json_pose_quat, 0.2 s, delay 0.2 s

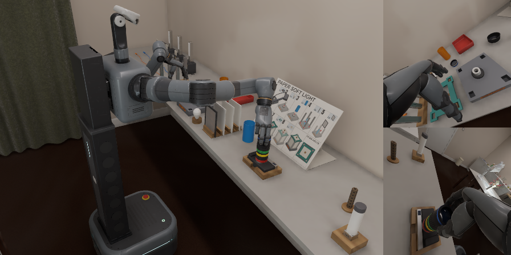R 438 -547 160, 0 1 -100, -71 -70 -1, 52, tips 17 12 124, 27 80 125, 6 80 124, -14 43 56. L 458 207 169, 0 0 -100, -100 0 0, 96, tips 17 13 122, 29 -106 123, 6 -107 125, -18 -107 121. Base. Camera -453 -1362 902, 47 72 -51, 84 -54 0
{"right": {"position": [0.438, -0.547, 0.160], "rotation": [0.007, -0.922, 0.386, 0.002], "gripper": 0.052, "thumb": [0.017, 0.012, 0.124], "index": [0.027, 0.080, 0.125], "middle": [0.006, 0.080, 0.124], "ring": [-0.014, 0.043, 0.056]}, "left": {"position": [0.458, 0.207, 0.169], "rotation": [0.000, 0.707, -0.707, 0.000], "gripper": 0.096, "thumb": [0.017, 0.013, 0.122], "index": [0.029, -0.106, 0.123], "middle": [0.006, -0.107, 0.125], "ring": [-0.018, -0.107, 0.121]}, "base": [0.000, 0.000, 0.000]}

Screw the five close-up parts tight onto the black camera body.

{"right": {"position": [0.438, -0.550, 0.160], "rotation": [0.005, -0.998, 0.057, 0.000], "gripper": 0.060, "thumb": [0.017, 0.008, 0.124], "index": [0.027, 0.084, 0.125], "middle": [0.006, 0.084, 0.124], "ring": [-0.014, 0.042, 0.061]}}
